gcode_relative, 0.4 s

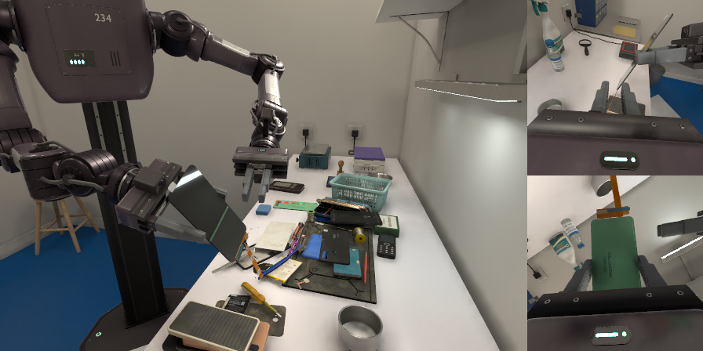R 630 115 1018, 61 74 -30, -60 67 43, 72. L 584 216 1012, 73 -57 -37, -60 -80 5, 19. Camera 1027 4 1214, -84 44 -32, 48 88 -3

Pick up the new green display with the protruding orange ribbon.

T1 G91 G1 X14.0 Y-15.1 Z19.4 A-1.1 B2.9 C3.9 S54.9
T2 G91 G1 X2.5 Y-15.5 Z-23.3 A4.6 B-3.9 C-9.2 S14.4
